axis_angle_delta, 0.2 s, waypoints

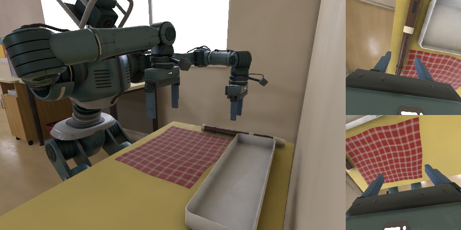R 409 -78 173, 0 0 -100, 0 -100 0, 110. L 545 215 94, 0 0 -100, 0 -100 0, 64. Base. Camera 755 -567 340, -52 80 -30, 84 54 -2

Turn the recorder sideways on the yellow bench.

right position: 0.0 0.0 0.0
left position: 1.1 -0.3 -2.6; rotation: 0.43 -0.70 -0.58 0.1; gripper: 6.0
base: 0.0 0.0 0.0
